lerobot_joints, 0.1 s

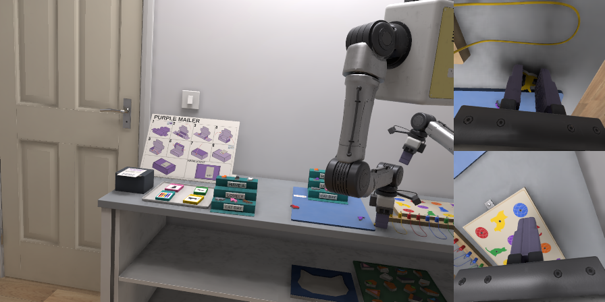R joints -18 15 14 129 29 -100 -30, 307 -327 936, 23 15 -96, 53 -85 -1, 0. L joints -9 15 -68 106 -3 -89 112, 109 -3 775, 0 0 -100, -69 73 0, 21. Torso joints 575. Base. Camera -807 1117 1250, 86 -47 -19, -46 -88 7
{"right_j1.pos": -18.1, "right_j2.pos": 14.7, "right_j3.pos": 13.8, "right_j4.pos": 129.4, "right_j5.pos": 28.6, "right_j6.pos": -99.8, "right_j7.pos": -30.2, "right_grip.pos": 0, "left_j1.pos": -9.0, "left_j2.pos": 14.6, "left_j3.pos": -68.3, "left_j4.pos": 105.6, "left_j5.pos": -3.3, "left_j6.pos": -88.8, "left_j7.pos": 112.4, "left_grip.pos": 22, "t1.pos": 575.4, "forward.pos": 0.0, "left.pos": 0.0, "turn_left.pos": 0.0}

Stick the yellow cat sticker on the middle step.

{"right_j1.pos": -18.1, "right_j2.pos": 14.7, "right_j3.pos": 13.7, "right_j4.pos": 129.4, "right_j5.pos": 28.6, "right_j6.pos": -99.9, "right_j7.pos": -30.1, "right_grip.pos": 1, "left_j1.pos": -8.6, "left_j2.pos": 15.1, "left_j3.pos": -68.7, "left_j4.pos": 108.8, "left_j5.pos": -2.9, "left_j6.pos": -91.7, "left_j7.pos": 112.8, "left_grip.pos": 21, "t1.pos": 574.9, "forward.pos": 0.1, "left.pos": 0.1, "turn_left.pos": 0.0}
